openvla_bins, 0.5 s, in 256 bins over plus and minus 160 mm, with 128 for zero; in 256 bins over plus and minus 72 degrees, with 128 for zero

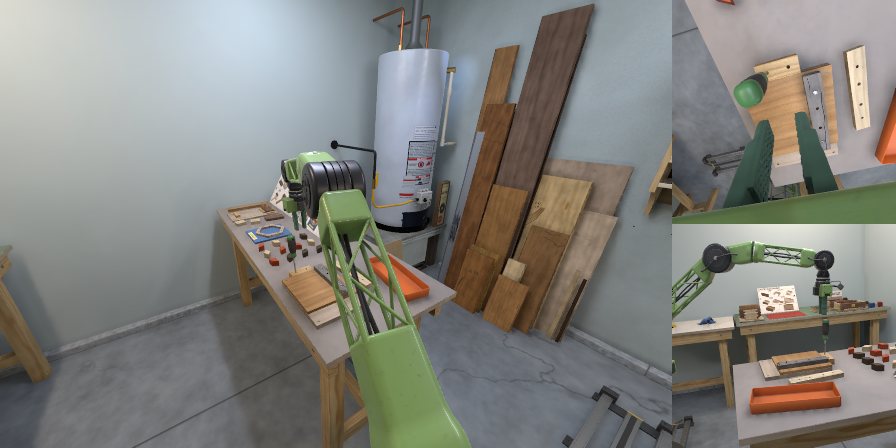R -145 22 1097, 5 94 35, 84 -23 49, 24. Base. Camera 670, 0 -92 -38

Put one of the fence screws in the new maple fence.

181 199 153 130 126 131 55 128 128 128
